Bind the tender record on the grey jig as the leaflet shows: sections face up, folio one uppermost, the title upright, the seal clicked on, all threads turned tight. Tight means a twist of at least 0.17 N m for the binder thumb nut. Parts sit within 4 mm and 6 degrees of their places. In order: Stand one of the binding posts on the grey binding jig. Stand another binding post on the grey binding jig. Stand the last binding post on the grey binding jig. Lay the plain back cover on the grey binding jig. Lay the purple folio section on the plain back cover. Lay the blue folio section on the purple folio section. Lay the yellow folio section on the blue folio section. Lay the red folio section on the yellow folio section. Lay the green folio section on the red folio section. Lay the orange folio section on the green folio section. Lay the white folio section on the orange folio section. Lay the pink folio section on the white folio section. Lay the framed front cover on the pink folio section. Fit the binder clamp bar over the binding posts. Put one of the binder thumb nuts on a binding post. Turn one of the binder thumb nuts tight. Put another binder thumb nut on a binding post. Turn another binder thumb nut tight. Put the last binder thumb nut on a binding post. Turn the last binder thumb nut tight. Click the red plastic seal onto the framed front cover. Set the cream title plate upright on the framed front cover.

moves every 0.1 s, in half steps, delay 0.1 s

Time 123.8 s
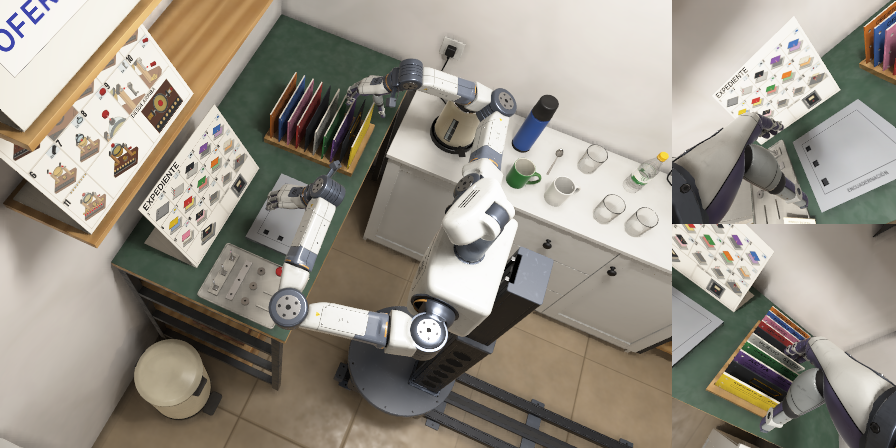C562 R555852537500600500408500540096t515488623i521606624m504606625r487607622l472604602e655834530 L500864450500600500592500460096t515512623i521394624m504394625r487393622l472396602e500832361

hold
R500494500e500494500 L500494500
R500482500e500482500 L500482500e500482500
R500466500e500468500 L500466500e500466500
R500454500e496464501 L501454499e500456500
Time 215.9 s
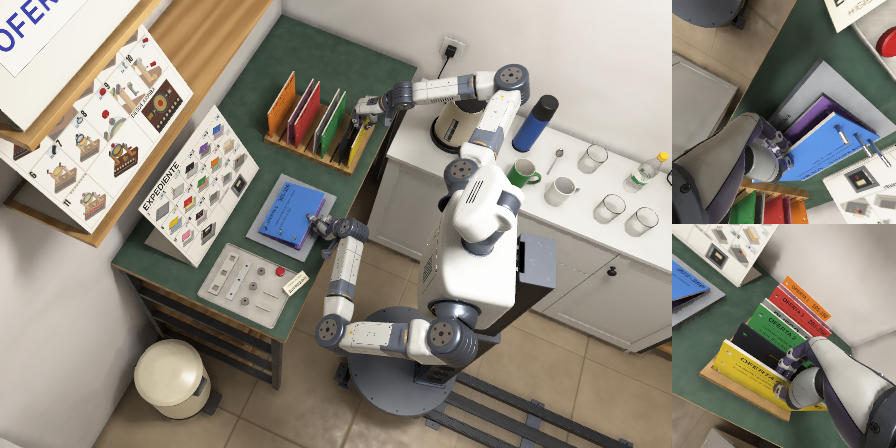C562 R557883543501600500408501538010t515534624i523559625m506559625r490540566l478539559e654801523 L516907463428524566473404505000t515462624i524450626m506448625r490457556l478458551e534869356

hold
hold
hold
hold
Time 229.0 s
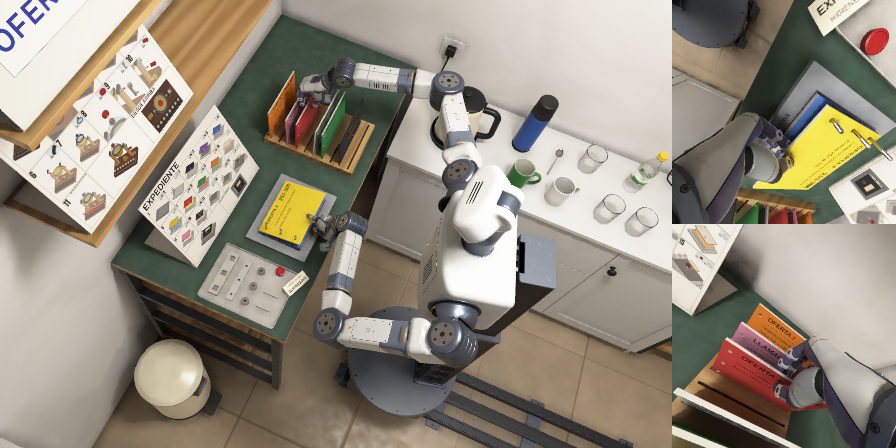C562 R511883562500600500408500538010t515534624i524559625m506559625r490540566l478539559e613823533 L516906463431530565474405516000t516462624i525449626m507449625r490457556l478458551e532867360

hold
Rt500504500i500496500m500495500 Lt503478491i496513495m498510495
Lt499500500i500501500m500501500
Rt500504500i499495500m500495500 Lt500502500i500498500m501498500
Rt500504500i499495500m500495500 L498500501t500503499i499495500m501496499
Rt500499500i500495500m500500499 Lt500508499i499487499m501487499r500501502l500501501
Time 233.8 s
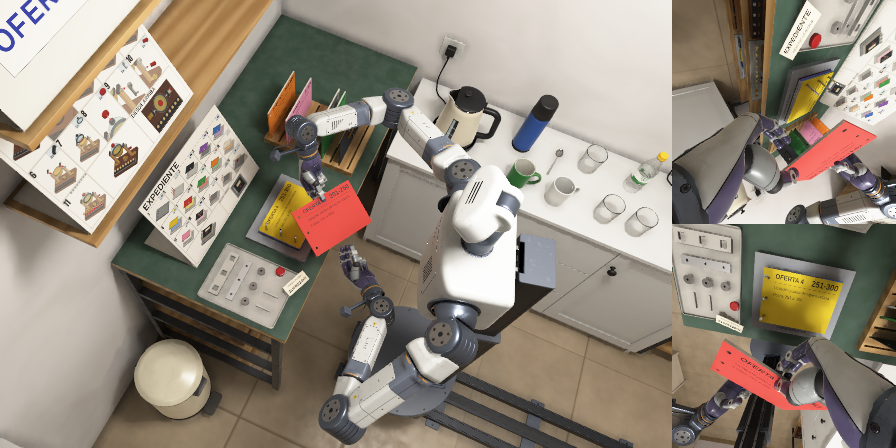C562 R521862458556540427475592530000t515540624i524553625m506553625r490542556l478541551e575832522 L543880425473463589524408469038t515480624i524427625m506426625r490459566l479461560e537863301

hold
L496496505t500496500i500505500m500505500
L490494510499502503500
L485492518500504504500i500505500m500505500
L484488525500504504500t500497500i500505500m500505500
R500500500m498480488r499501499 L486486528t500497500i500505500m500505500
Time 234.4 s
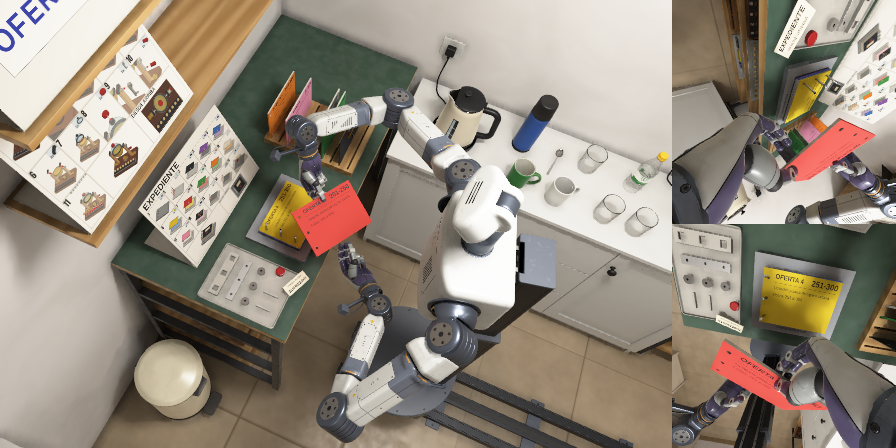C562 R521862458556540427475592531000t515540624i524553625m506553625r490542556l478541551e575832522 L541878428475463589526409469029t515476624i524432625m506432625r490459566l479461560e534862304

L491490525t500497500i500505500m500505500
L494492519t499496500i500505500m500505500
L498494513t499496500i500505500m500505500
Lt500496500i500505500m500505500
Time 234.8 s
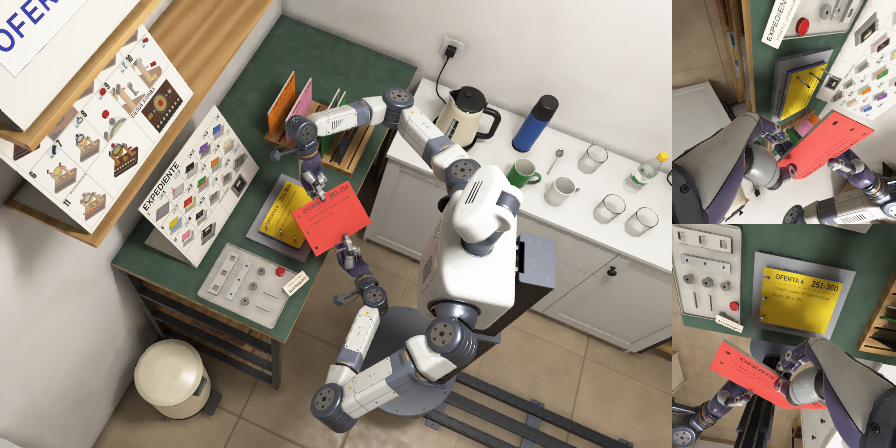C562 R521862458556540427475592530000t515540624i524553625m507554625r490543556l478542551e575832522 L539876432476463590526409469020t515473624i524438625m506437625r490459566l479461560e532861308

Lt500496500i500505500m500505500
Lt500496500i500506500m500505500
Lt500496500i500506500m500505500
Lt500496500i500505500m500506500
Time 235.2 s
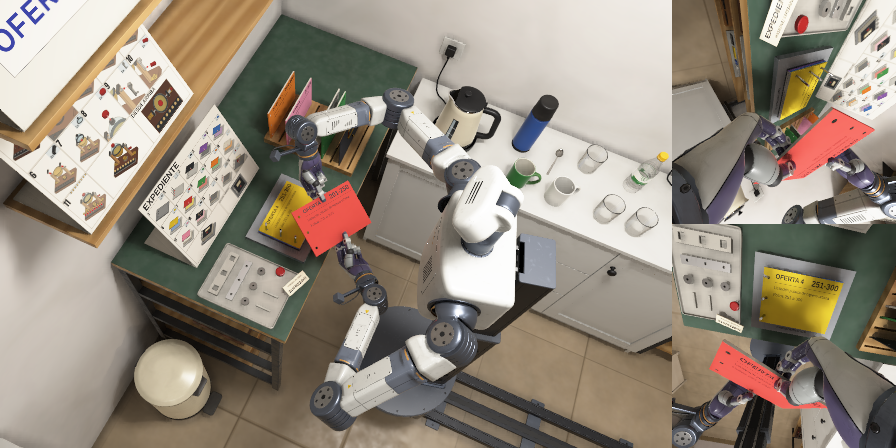C562 R521862458556540427475592530000t515540624i524553625m507554625r489543556l478542551e575832522 L539876433476463590526409469008t515468624i524444626m506444626r490459566l479461560e531861309

Lt500496500
Lt500499500i499502499m500501499
Lt502483494i497509496m499507495r500500499l500500499
Lt504467484i495517492m498515490r500500497l500500497
Lt506458475i494522488m498520487l501500497
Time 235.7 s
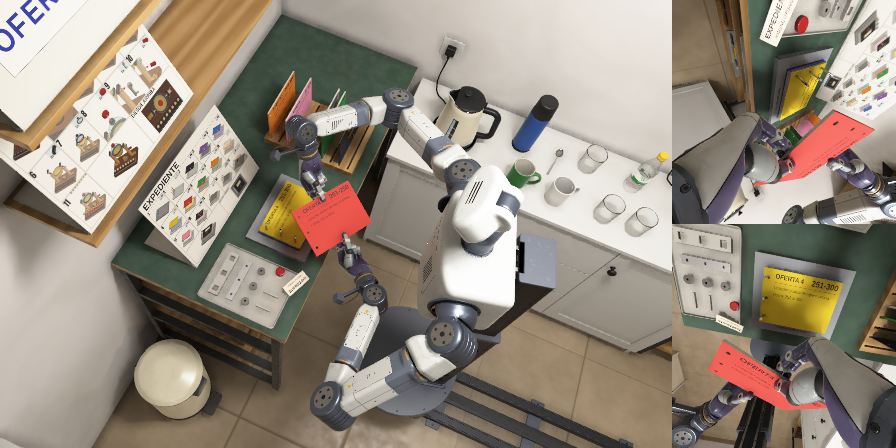C562 R522862457556539427475592530000t515540624i524553625m507554625r489543556l478542551e575832522 L539876433476463590526409469000t515464624i524449625m506448625r490459565l479461559e531861309

Rt505531484i495484492m498484491 Lt506460476i494522488r500500497
Rt501511496i498494498m499494498 L500500500t506460476i494523488m497520487r500500497l501499497
Rt500499500i501501500m501501500
Rt501497500i501503500m501503500 Lr500500497l500500498
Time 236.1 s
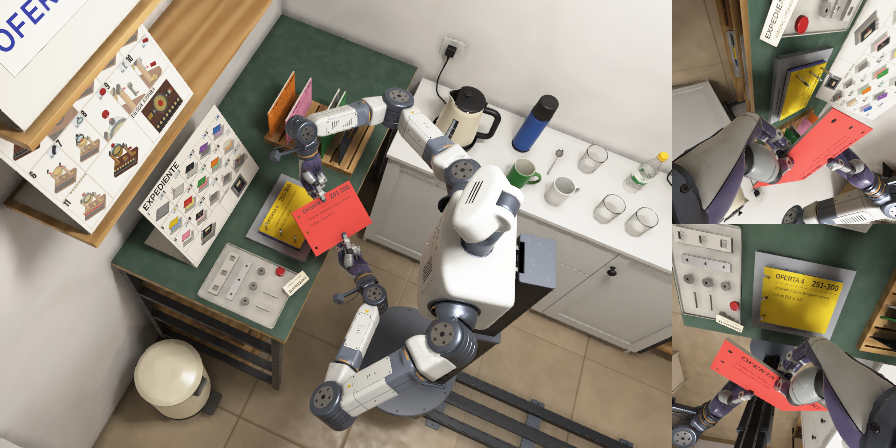C562 R521862458556539427475592530000t515539624i523554625m506554625r489543556l478542551e575832522 L539876433476463590526408469000t515462623i524449626m506449624r490460561l479460555e531861309

Rt500497500i501504500m501504500 Lr500500497l500500498
hold
Ri501502500m500502500r500499501l500500501
Rt500499500r500498504 Lm497520488r499499498l500499498
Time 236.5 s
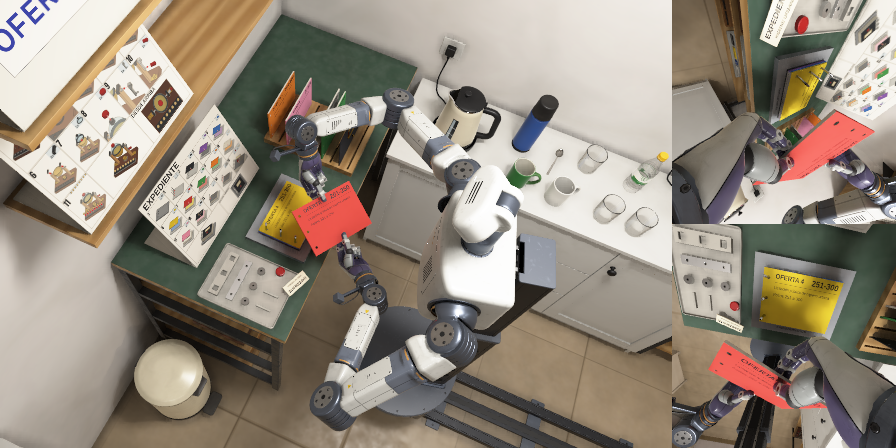C562 R521862458556539427475592530008t515535624i524558625m507558625r490543556l478542551e575832522 L539876433476463590526408469000t515463624i524450625m507449624r491460558l479460553e531861309

Ri500501500m499501500r500499503l501498505
R497498504i499501500r500499506l501499503
R493496508 Lr500498499l500499499
R488490520r500500504l501498503
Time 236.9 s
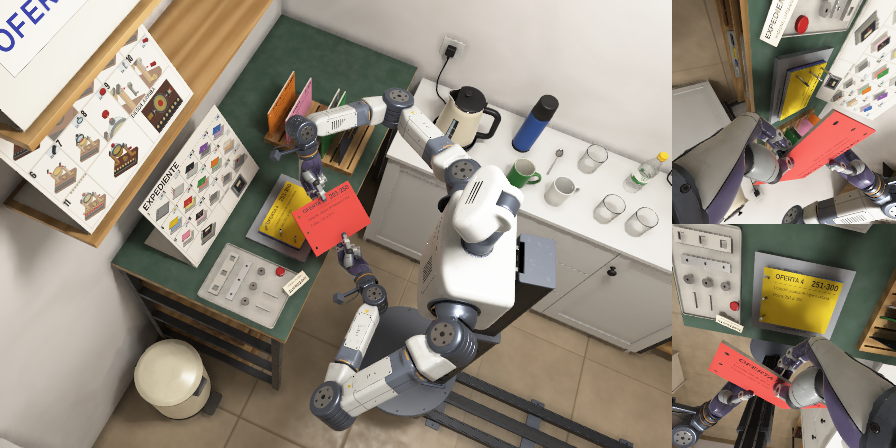C562 R521862458556539427475592530009t515535624i524559625m506559625r490541560l478540555e575832522 L539876433476463590526408469000t515463624i524450625m507449625r490459557l479459551e531861309

R484486534502498504500r500500502l501498503
R488484557508496511500r500500502
R497484579515492519500r500500502l500500501 L499500503
R514486604523486529500l500500501 L495504512496496497500
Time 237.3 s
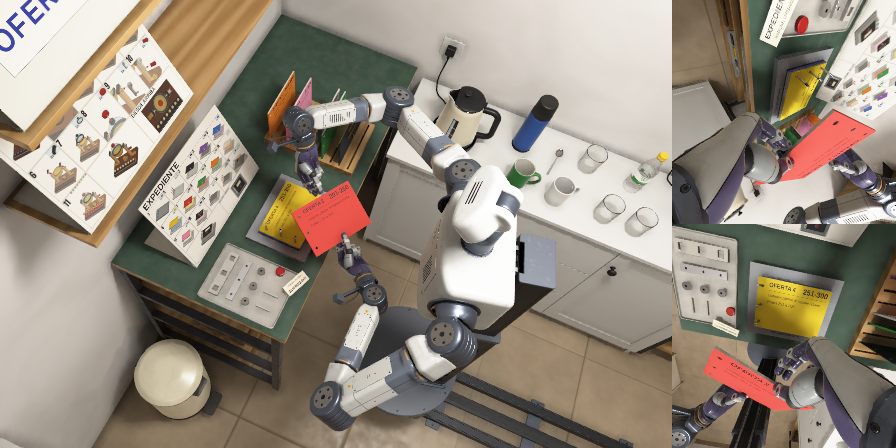C562 R518859465555543429471590532010t515535624i524559625m506559625r490541565l479538558e576830523 L539876433476463590526408469000t515463624i524450625m507449625r490457556l478458551e531861309

R525492621528482535500r500500501 L487508523493490492500
R530498630532480537500l500501501e591464537 L475516541491480484500
R531504629533480539500 L464524559486472478500
R531508629532480542500 L454528571483466473500
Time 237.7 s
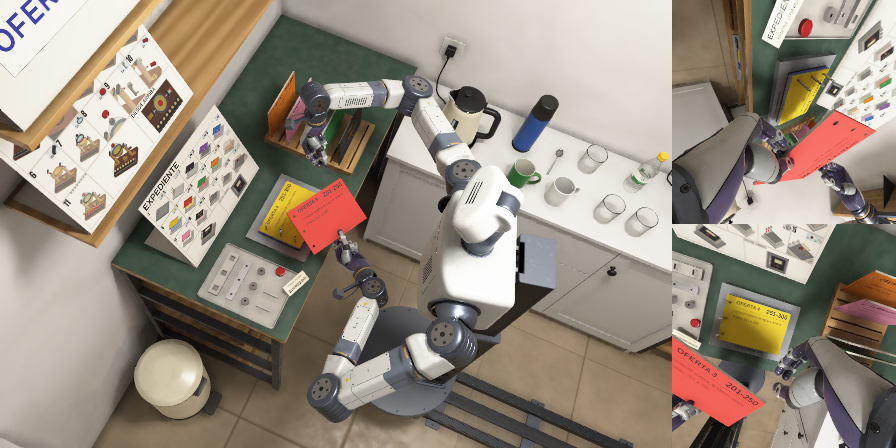C562 R522858491549568446446573543010t515535624i524559625m506559625r490541566l479539559e590824530 L535878438467468589522406475000t515463624i524450625m507449625r490457556l478458551e529863316

R533514628532480542500 L450530575482462471500
R535520627531482540500 L451532577482462471500
R534526625530482538500 L455530572480464472500
R533530623531482540500 L460530560485470476500
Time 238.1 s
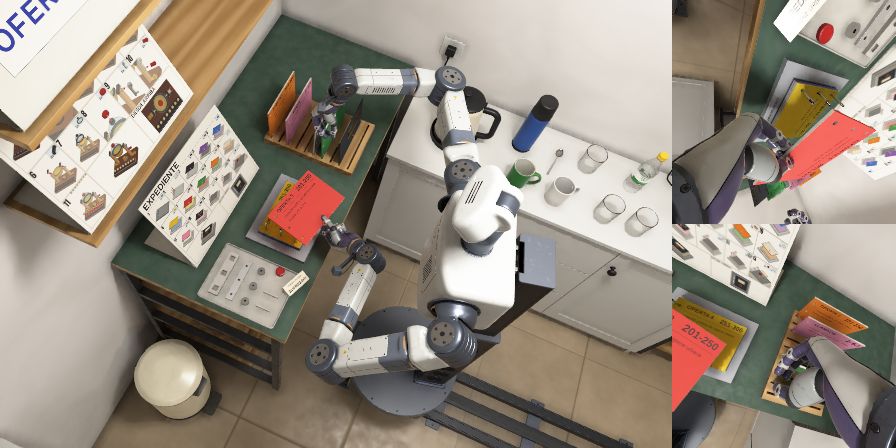C562 R528862520531591471422542547010t515535624i524559625m506559625r490541566l478539560e615818534 L523886453440489579507401491000t515463624i524450625m507449625r490457556l478458551e528866340

R532536617530482538500 L471528543490478482500
R528538597524484532500 L483522523494488489500
R521540575521488525500 L491514509495494496500
R510534543511494517500 L496508502
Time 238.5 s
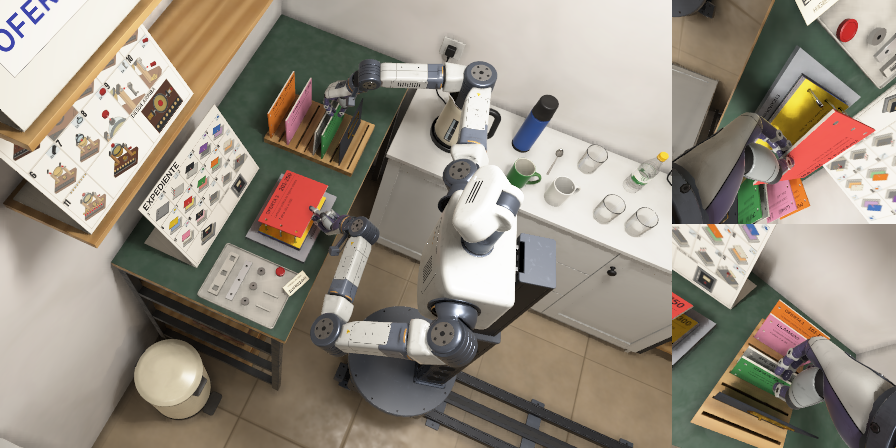C562 R534871548505600496408507539010t515535624i524559625m506559625r490541566l478539560e636808531 L516892463426506567493400501000t515463624i524450625m507449625r490457556l478458551e531866356

R503524519
R501512506501500502500
R500504500
hold
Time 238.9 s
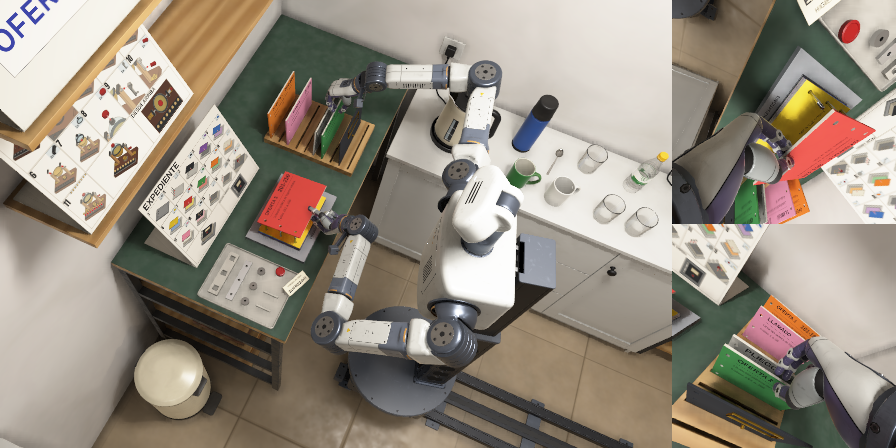C562 R535875553500600499407500538010t515535624i524559625m506559625r490541566l478539560e637807531 L516893463426507567492400501000t515463624i524450625m507449625r490457556l478458551e531867357

hold
hold
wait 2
R498502501 L500504500502500499500
R495504503 L502508499
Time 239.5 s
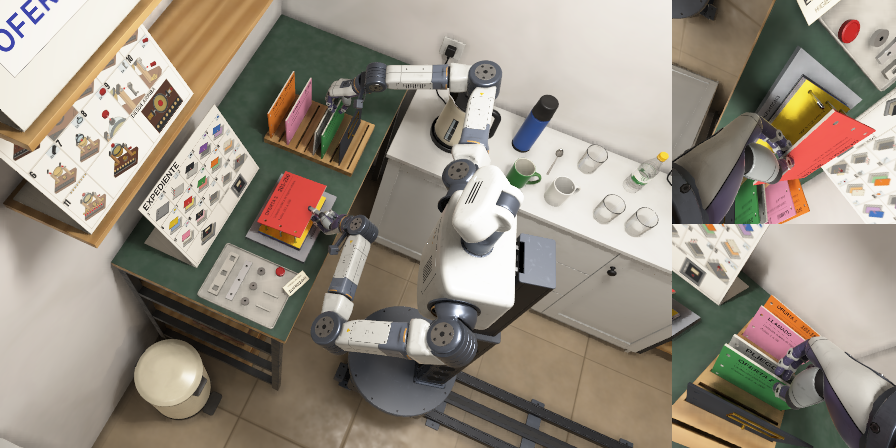C562 R535875552500600499407500538010t515535624i524559625m506559625r490541566l478539560e637807531 L516893463426506567493400501000t515463624i524450625m507449625r490457556l478458551e531866357

R492510502 L503510501501502497500
R490514503 L501512502
R492518502 L500514500
R496520502 L500516500
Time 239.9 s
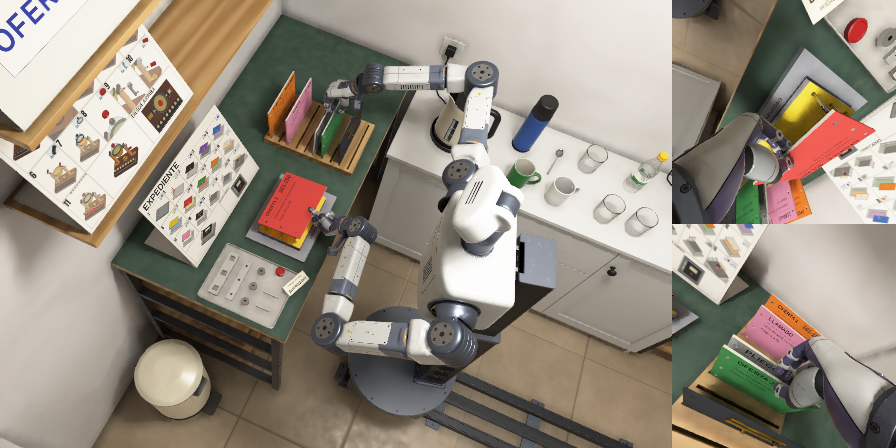C562 R533878553500600499407501538010t515535624i524559625m506559625r490541566l478539560e635808531 L516896463427507568491400501000t515463624i524450625m507449625r490457556l478458551e531867356

R500520500 L500518500
R504518498 L502520499
R505514497 L502520499
R505512497m500501500 L500520500499500498500
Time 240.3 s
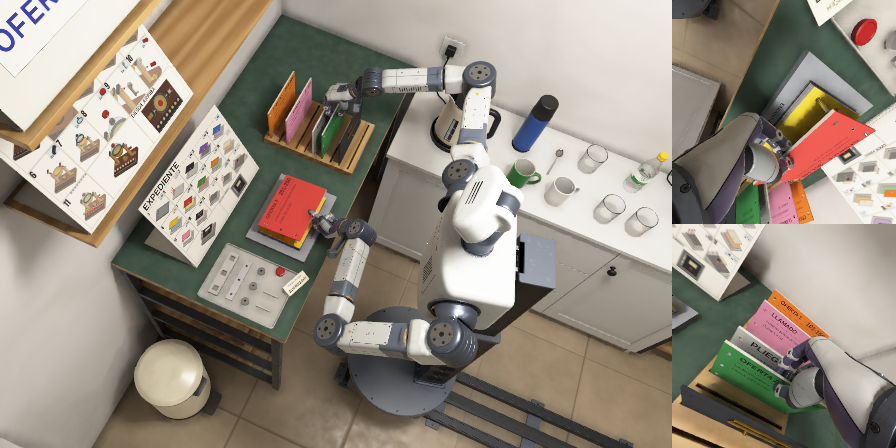C562 R533882553500600500407500538009t515535624i524559625m506559625r490541566l478539560e634809532 L516900463427507568491400501000t515463624i524450625m507449625r490457556l478458551e533869356

R506510499 L498518501498500496500
R504506500 L499514503499500494500
L499510503496498489500
L498508501490498485500
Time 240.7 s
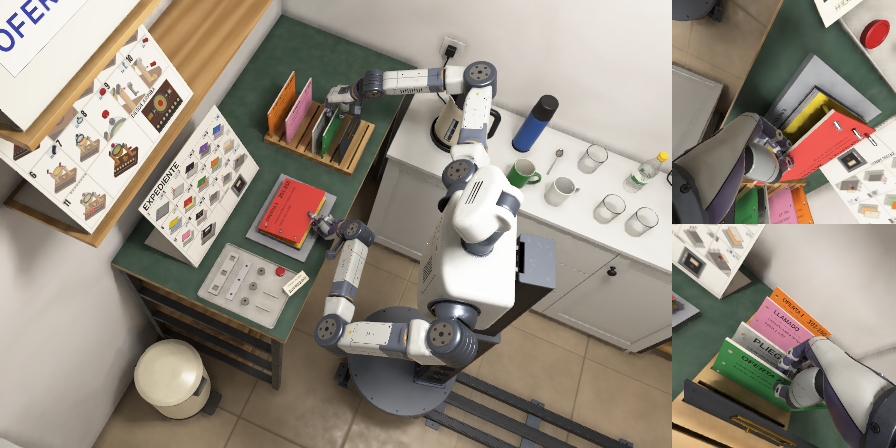C562 R534883552500600499407500538010t515535624i524559625m506559625r490541566l478539560e634809532 L516904464427511567487401502000t515463624i524450625m507449625r490457556l478458551e533869356

L498504501486500483500
L499502503484502484500
L498502501486502487500
L498502501491502491500
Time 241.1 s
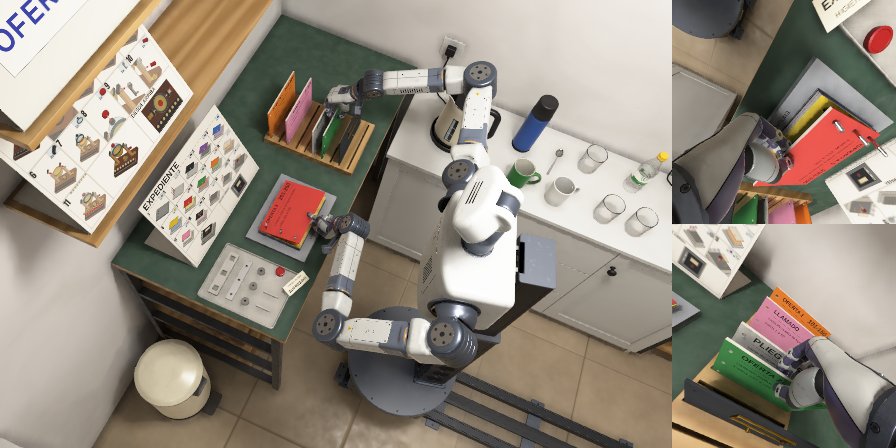C562 R534883552500600500407500538010t515535624i524559625m506559625r490541566l478539560e634809532 L516905464429526565475404512000t515462624i524450626m507449625r490457556l478458551e532867359

L500502500494500494500
Rm500501500
hold
hold
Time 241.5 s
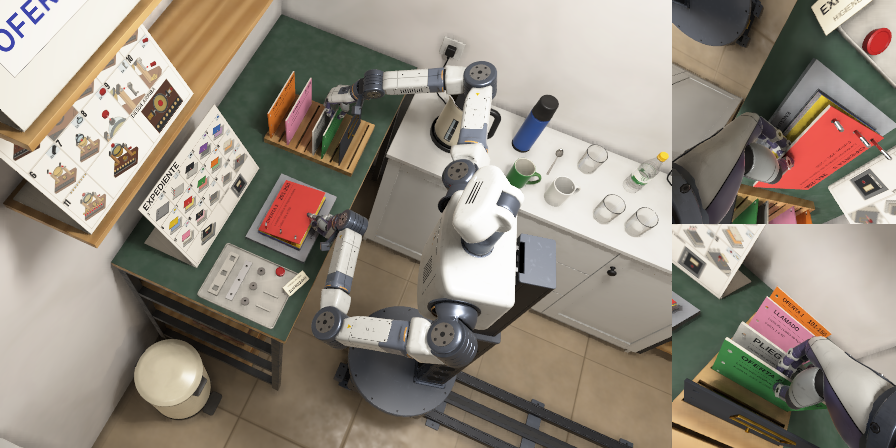C562 R534883553500600500407500538010t515535624i524559625m506559625r490541566l478539560e634809532 L516905464430531565471405515000t515462623i524449626m507449625r490457556l478458551e531866360

hold
Rm500500501
hold
hold
hold
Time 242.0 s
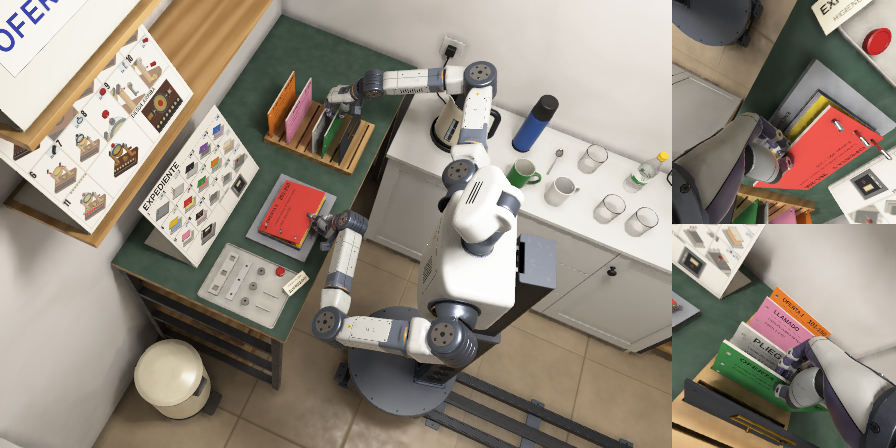C562 R534883553500600500407500538010t515535624i524559625m506559626r490541566l478539560e634809532 L516905464430531565471405515000t515462623i524449626m507449625r490457556l478458551e531866360

Rt500504500i500496500m500494499 Lt503478491i496511495m498511494
L498502501t501500500i500501500m500501500
Ri500496500m500494499 Lt500502500i500498500m501498500
Rt500499500i500495500m500501500 Lt500503500i501496500m502496500
Rm500501500 Lt500508499i501485500m501487499r500501502l500501501
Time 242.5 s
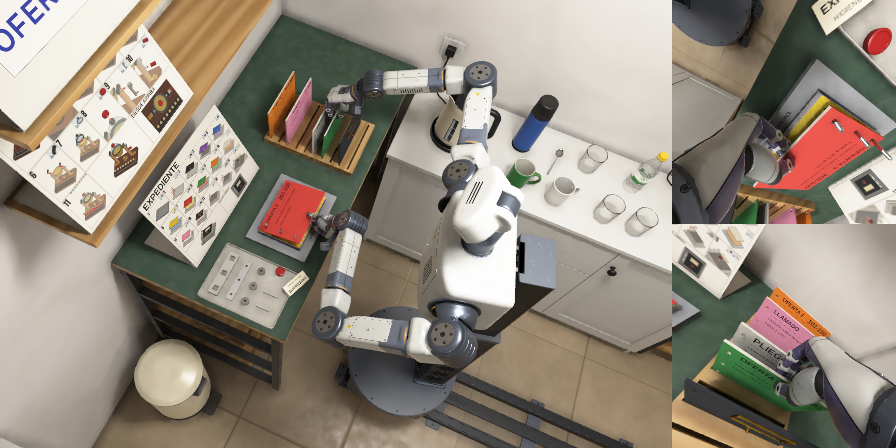C562 R534883552500600500407500538003t515537624i524555625m506554625r490541566l478539560e634809532 L516905464430531565471405515002t515465624i524448626m507448625r490457556l478458551e531866360

Rt500508498i499497499m500496499 L497502499t500520500i501480500m501474500r500503503l501502505
Rt503526489i497491495m499487494r500500497l501500498 Lt500517500i499483499m501471500r500502506l500501504
R498502501t505539479i496483491m498481489 Lt500507501i500485500m500471501r500501504l501502504
Rt506541475i496480489m498480487r500500497l501500497 Lt500499501i500485501m499478501r500500503l500501504
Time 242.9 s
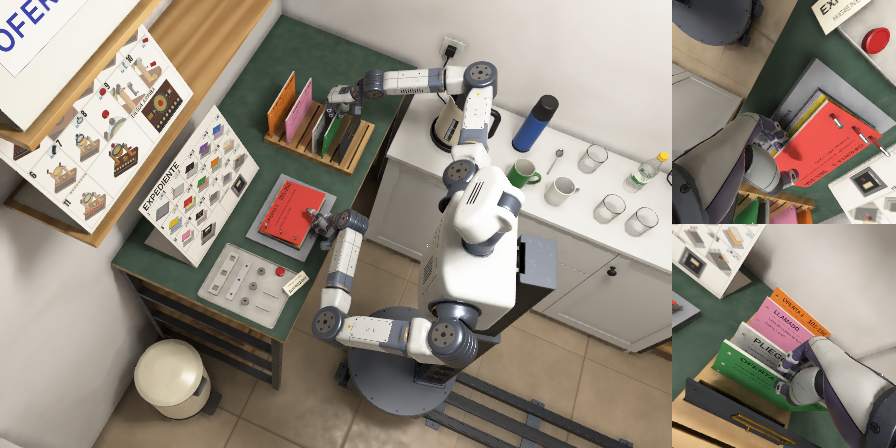C562 R535883552500600500407500538000t515539624i521554625m507553625r490541564l479539558e634809532 L517904464431531565472405515036t515483624i523435624m507430621r490460561l478460555e531865360

Ri498479489r500500497 Lt500497500i500485501m499482502r500500502l501501504
Ri499479489l501500498 Lt500498500i500485501m499483504r500500502
Rr500500497l501500498 L496512500i501485501r500500502
Rt506539476m499479487l500500498 L497510499i501484501m500484505r500500502
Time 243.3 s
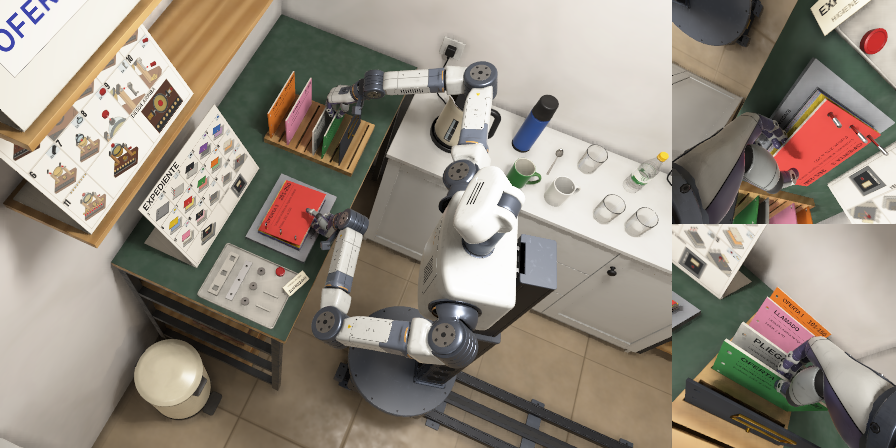C562 R534883552500600500407500538000t515540623i523553625m506553625r490541561l479539556e634809532 L516903464430531565472405515036t515480624i522432624m506426621r490460564l479461559e531865360

R496500502 L501510497i501484501m500485505r500500502
R496490502i496480490r500501497l500500498 L511512494i502485502m500486505
R498474501 L520512491
R498448501 L531508485m500487504
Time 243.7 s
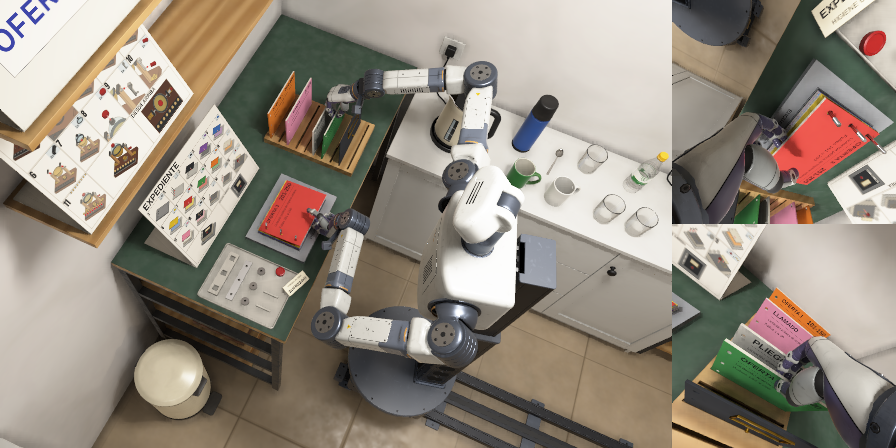C562 R534881552500600500407500538000t515540623i522553625m506553625r490541558l479539553e635808531 L518903463430531565472405515041t515480625i523427625m506421626r490460566l479461559e531865360

R501418502r500501498l500501499 L536500483m501491502
R500394500 L533482485i501499500m501502500
R499378498i497478489l500501499 L525462487501500502500i499509500m500510498
R497378490498502496500 L521446480505504504500i499510500m500512498
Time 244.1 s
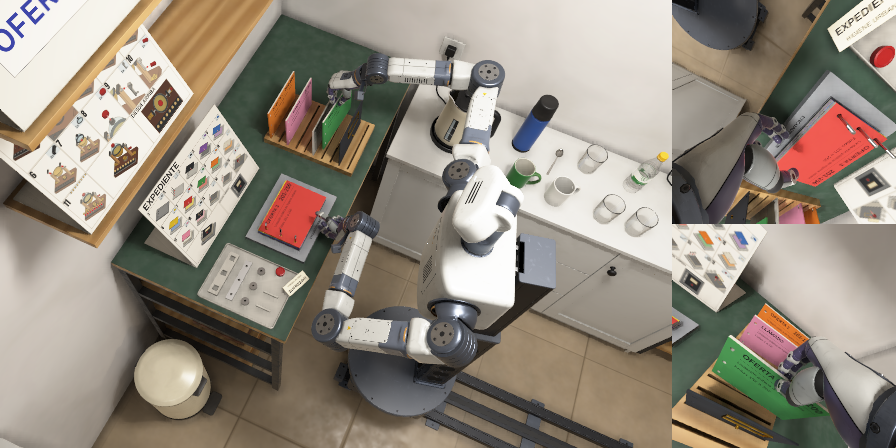C562 R534863553500600500407500538000t515540623i521554625m505553625r490542556l478540552e638806531 L525900460430531565472405515048t515480624i525417626m506416628r490460566l479461559e531866359

R495394473492504490500 L522438465509510513500i499507499m500508498
R487422443486508483500t505539477i496479489m499480487r499501499l500501500 L527442442517518523500
R481452410479512475500 L534452416527528533500e484500383
R477482387476516468500 L540468394535536540500e499504343
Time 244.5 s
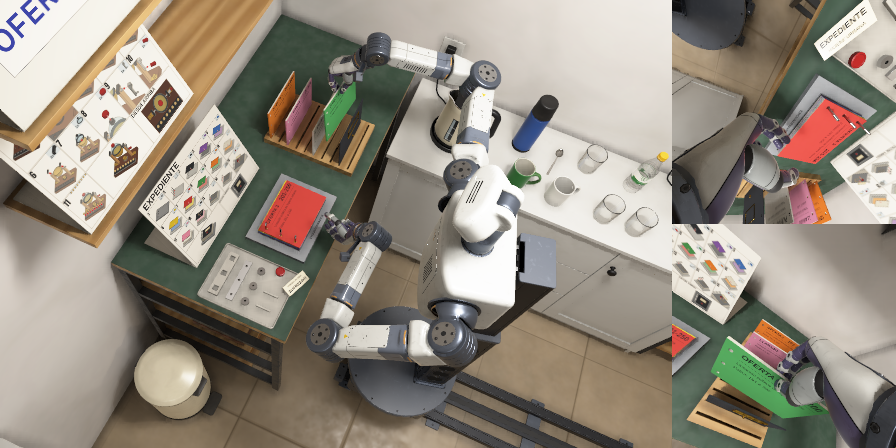C562 R533842544508599492410511542000t516540623i523554625m506553625r490543556l478541551e634808532 L530887451435516574485401508038t515480625i524427625m506426625r490460566l479461559e528864350

R476502376473518462500e395538512 L545480382538540545500e517500318
R474518373472518461500 L543488390538538545500
R474528373472516461500 L540494410534536541500
R477538378470516462500 L530496443525528530500
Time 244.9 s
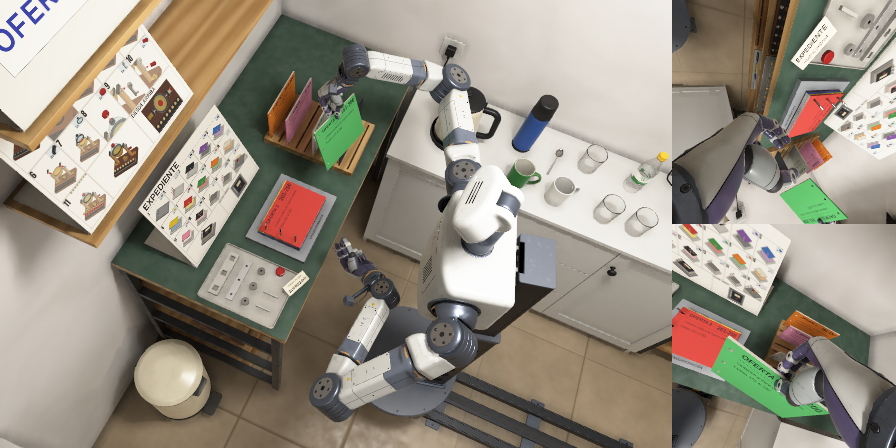C562 R529844513534588468425546547000t516540623i522554625m506553625r489543556l478542551e608818534 L541881426462473588518404478038t515480625i524426625m506426625r490460566l479461559e534863307

R479542377470518462500 L515498478515518519500
R479544377472518461500t504538477 L504496503506510511500
R477542378473518462500e421522477 L497496511502504504500
R478540380471518463500e429518475 L496498509
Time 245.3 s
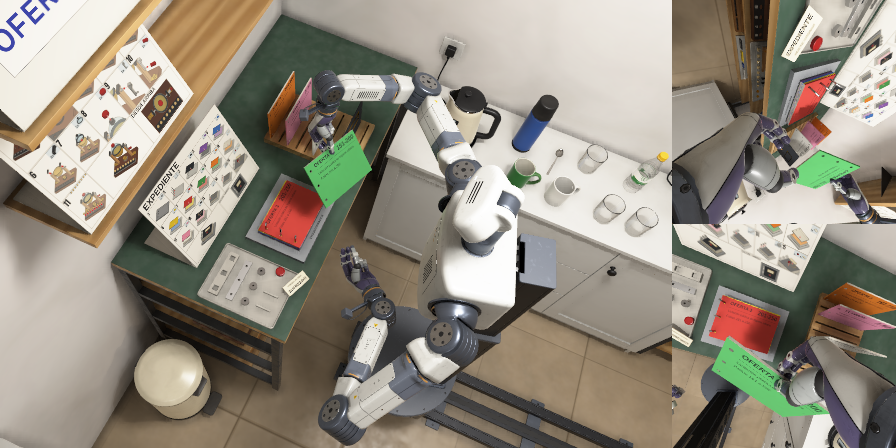C562 R526851489549570448445571544000t515540623i522554625m506553625r489543556l478542551e593823530 L544880424473464589524408470038t515480625i524426625m506426625r490460566l479461559e536862300

R481538378472516465500e435526472 L498498505
R485540390474514469500
R487538414479512475500
R491532441486510483500
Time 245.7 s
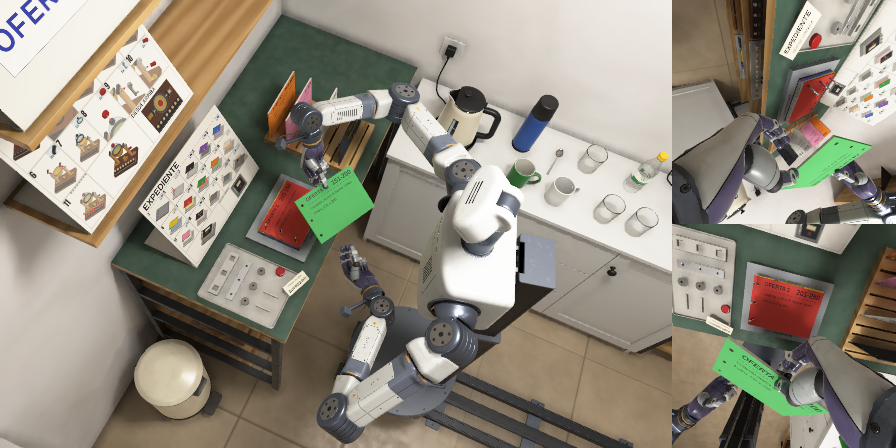C562 R522858464556545431469589533000t515540623i522554625m506553625r489543556l478542551e578829524 L543879425473463589524408470038t515480625i524426625m506426625r490460566l479461559e536862302

R495522471492506490500
R500512491
R502504499
hold
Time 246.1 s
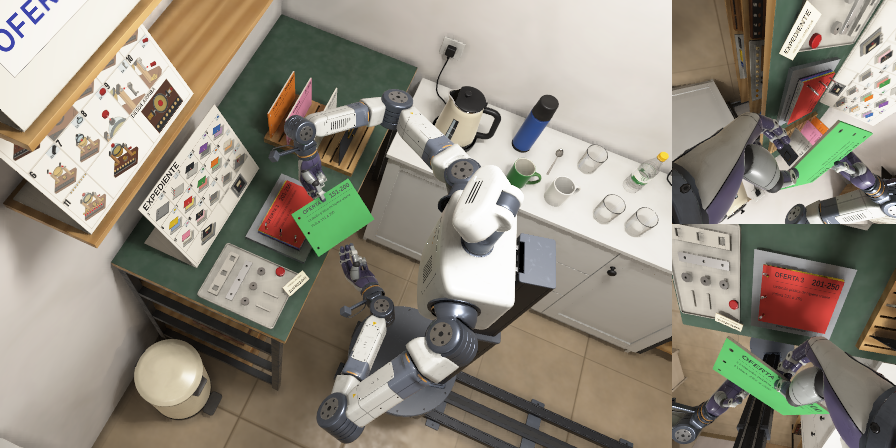C562 R522862458557538427476592530000t515540623i522554625m506553625r489543556l478542551e575833521 L543879425473464589524408470038t515480625i524426625m506426625r490460566l479461559e536862302

R500500500
hold
Rt503538478
hold
hold
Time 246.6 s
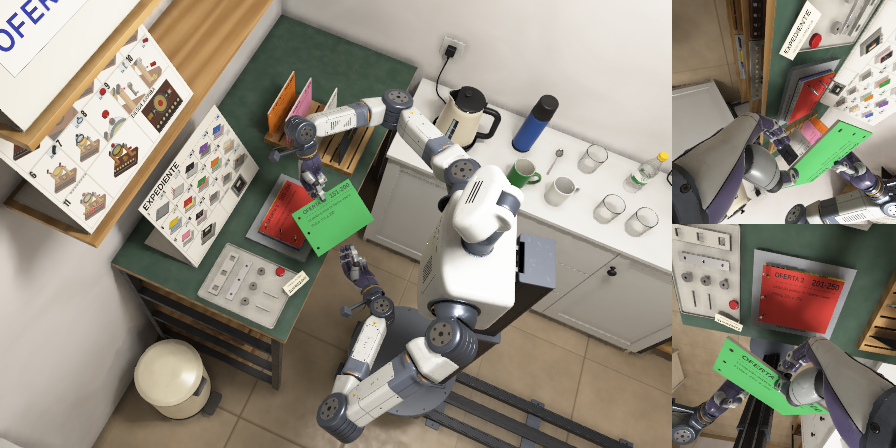C562 R522862458557538427476592530000t515540623i522554625m506553625r489543556l478542551e575833521 L543879425473464589524408470038t515480625i524426625m506426625r490460566l479461559e536862302

L498496505501502497500t500495500i500504500m500505500
L495490512502502495500
L490486519502504492500t500495500i500504500m500505500
L490484524501504490500t500495500i500504500m500505500
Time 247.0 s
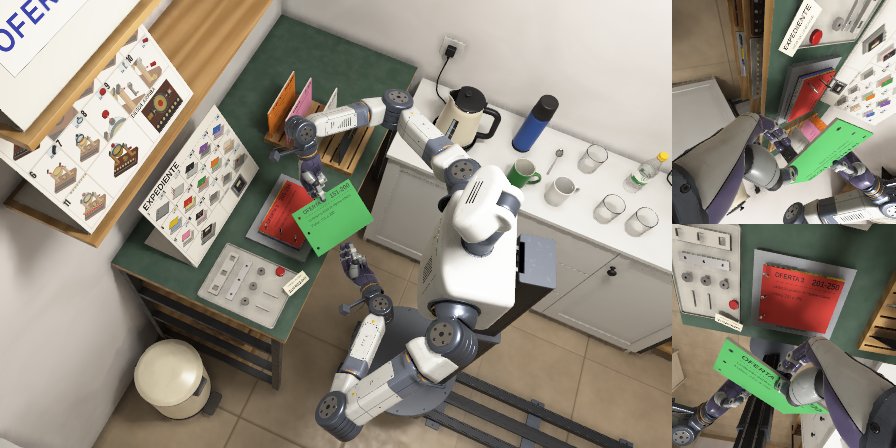C562 R522862458557539427476592530000t515540623i522553625m506553625r489543556l478542551e575833521 L542878427473463589521407468030t515476625i523430625m506431625r490460566l479461559e535862303

L489486526t500495500i500504500m500505500
L492488527t500495500i500504500m500505500
L495492521t500495500i500504500m500505500
L498494513t500496500i500504500m500505500
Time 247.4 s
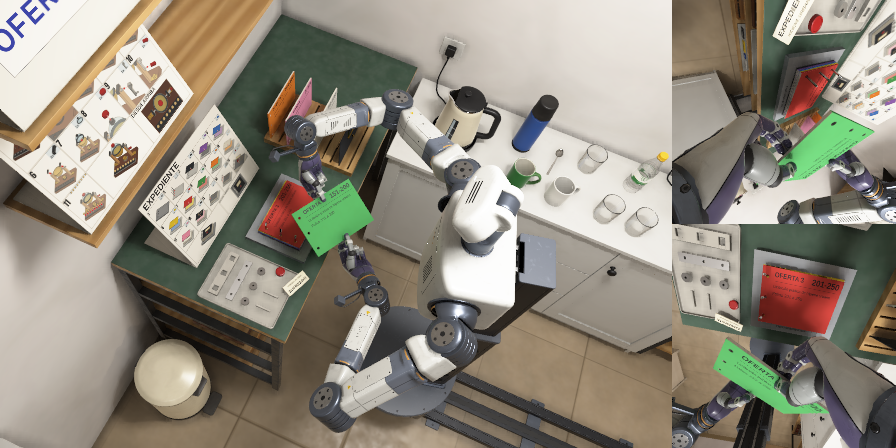C562 R522862458557538427476592530000t515540623i522553625m506553625r489543556l478542551e575833521 L540875432473464589517407468019t515470625i523435625m506437625r490460566l479461559e531860308

L497498504t500495500i500504500m500505500
Lt500495500i500504500m500505500
L500500500t500495500i500504500m500505500
Lt500495500i500504500m500506500
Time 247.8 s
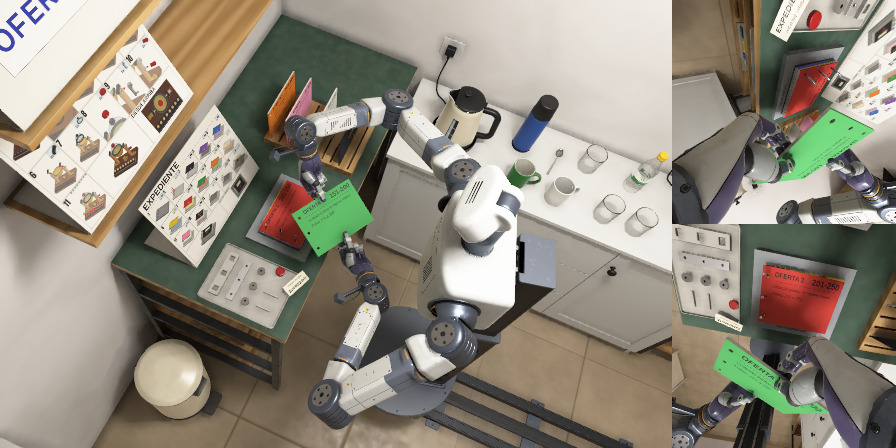C562 R522862458557538427476592530000t515540623i522553625m506553625r489543556l478542551e575833521 L540875433473464589518407468007t515464625i524440625m506443626r490460566l479461559e530860309

R500500500 Lt500495500i500504500m500506500
Lt500500499i500504500m500500499
Li500505500
Li500505500
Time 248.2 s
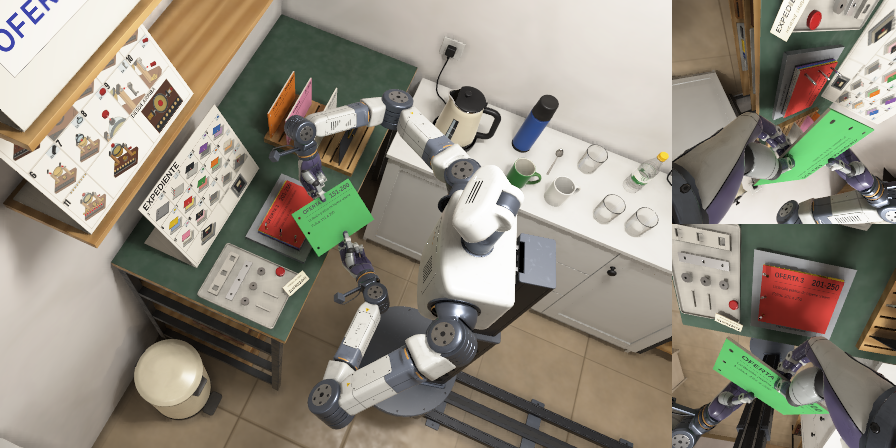C562 R522862458557538427476592530000t515540623i522553625m506553625r489543556l478542551e575833521 L540875433473464589518407468003t515463625i524445625m507445626r490460566l479461559e530860309

Lt500491498i499503499m499505498
Rt502538478 Lt503474489i497510495m499512494r500500498l500499498
Rt501530485i497484492m499484490 Lt505460479i496517491m498519490r500500497l500500497
Rt500511496i499494498m500494497 Lt507458474i496521489m498521487r500500497l501500497
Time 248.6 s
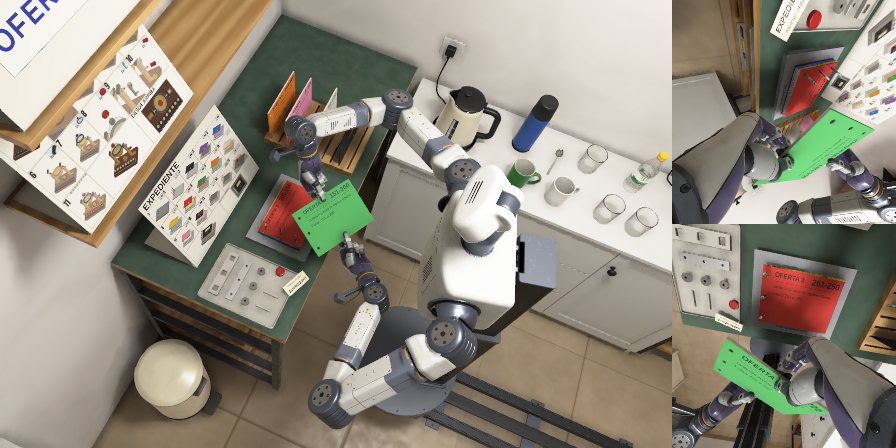C562 R522862458557538427476592530000t515540623i522554625m506553625r489543556l478542551e575833521 L540875433473464589518407468000t515461624i523446625m506446625r490460565l479461558e530860310

Rt501499500i502501500m500501500 Lr500500497l501499497
Rt501497500i503502500m500504500 Lt506460475i500522488r500500497l501499498
Rt499497500i501503500m500505500 Lr500500497l500500498
Lr500500497l500500498
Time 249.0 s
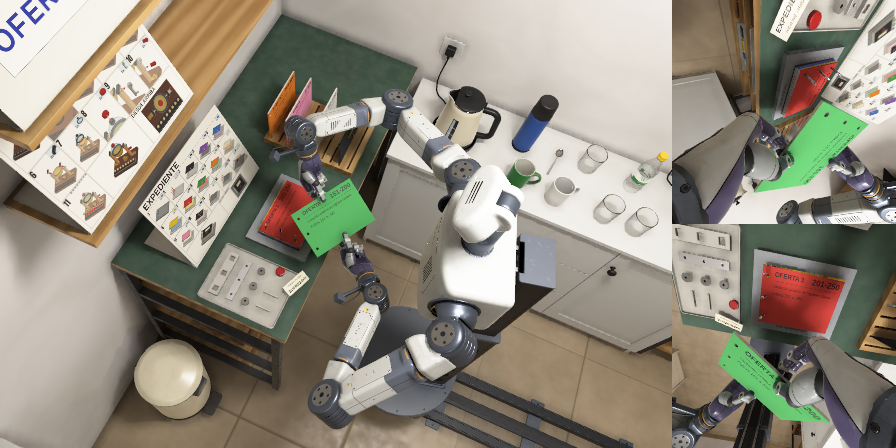C562 R522862458557538427476592530005t516537624i522557625m506555625r489543556l478542551e575833521 L540875433473464589518407468000t516459624i521446625m506447625r490460561l479460555e530860310

hold
R499498503
R495496507 Lt504461476r500499498l500499498
R488492516
